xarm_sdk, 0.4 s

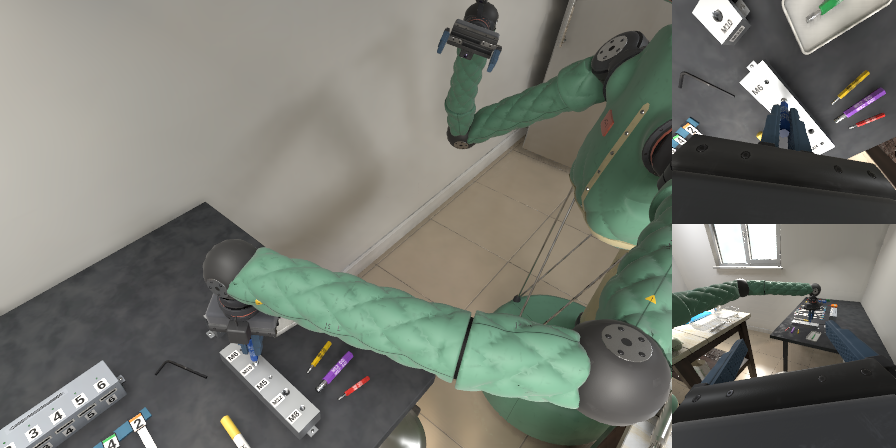R 513 -55 365, 23 97 -7, 95 -21 22, 110. L 876 582 83, 0 0 -100, -100 -3 0, 11. Camera 661 1010 798, 11 -73 -68, -99 -14 -1
right.set_servo_cartesian([513.0, -54.7, 365.1, 108.1, -76.5, 149.3])
right.set_gripper_position(850)
left.set_servo_cartesian([876.2, 582.2, 83.4, -180.0, -0.2, -88.2])
left.set_gripper_position(88)

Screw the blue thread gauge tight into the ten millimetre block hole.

right.set_servo_cartesian([512.8, -54.6, 365.0, 107.7, -76.5, 149.6])
left.set_servo_cartesian([876.2, 583.1, 83.3, -180.0, -0.1, -140.5])
left.set_gripper_position(65)
